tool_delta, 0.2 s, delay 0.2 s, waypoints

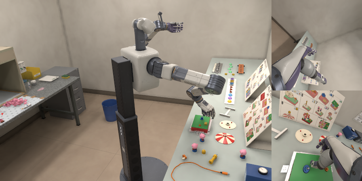R 458 906 1438, 12 99 12, 74 0 -67, 34, tips 15 13 124, 15 80 125, 6 44 74, -10 40 66, -21 39 59. L 356 328 1957, 99 -3 -13, -14 -36 -92, 96, tips 15 12 123, 21 -106 124, 4 -106 125, -13 -107 122, -28 -104 102. Base. Camera 990, -3 42 91, 100 8 0

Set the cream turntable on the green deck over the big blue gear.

R526535504493516531495t500503500i500497500m500500501r500500500l500500502 L500499501 B500500500
